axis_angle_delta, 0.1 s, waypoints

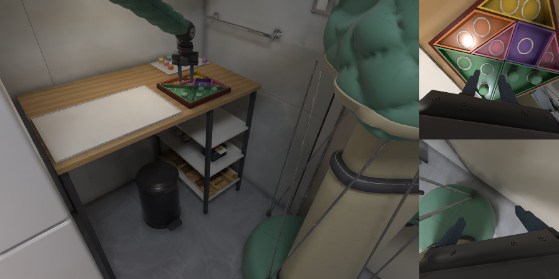R 22 -272 448, 40 -1 -92, -4 -100 -1, 110. L 474 569 923, 0 0 -100, -8 -100 0, 40. Base. Camera -589 511 1405, 79 -5 -62, -3 -100 4

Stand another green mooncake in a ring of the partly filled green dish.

right position: 0.0 0.0 0.0; rotation: -0.94 -0.33 -0.03 0.3
left position: 10.0 -0.6 0.0; rotation: 0.51 0.34 0.79 0.7
base: 0.0 0.0 0.0
